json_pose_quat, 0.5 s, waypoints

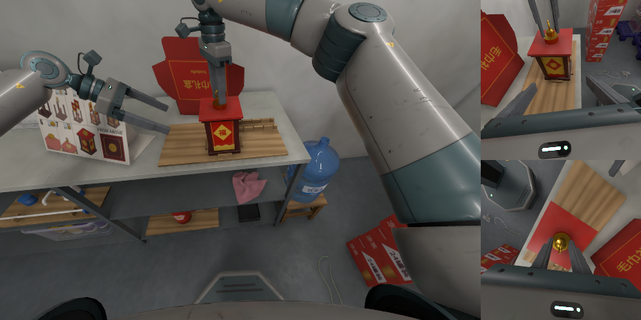R 681 55 1076, 0 0 -100, 88 47 0, 40. L 608 237 1043, 23 -73 -64, -96 -29 0, 128. Base. Camera 135 0 1350, 67 -2 -74, -3 -100 0
{"right": {"position": [0.681, 0.055, 1.076], "rotation": [0.000, -0.513, -0.858, 0.000], "gripper": 0.040}, "left": {"position": [0.608, 0.237, 1.043], "rotation": [0.251, 0.728, -0.539, 0.341], "gripper": 0.128}, "base": [0.000, 0.000, 0.000]}

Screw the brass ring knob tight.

{"right": {"position": [0.681, 0.055, 1.075], "rotation": [0.001, -0.001, -1.000, 0.001]}, "base": [0.001, 0.000, 0.000]}
